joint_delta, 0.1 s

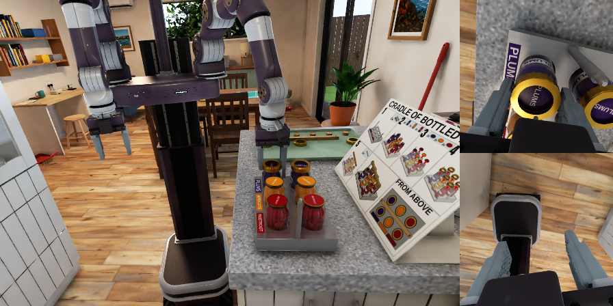R joints -10 22 35 110 0 14 -3, 362 -136 174, -1 0 -100, 23 -97 0, 68. L joints 21 47 22 88 0 23 151, 445 340 119, -1 0 -100, 13 99 0, 56. Torso joints 944. Base. Camera 1096 170 480, -90 6 -43, 10 99 -6

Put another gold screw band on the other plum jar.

R500500499499500502500500 L496507503494481499269491 B500500500
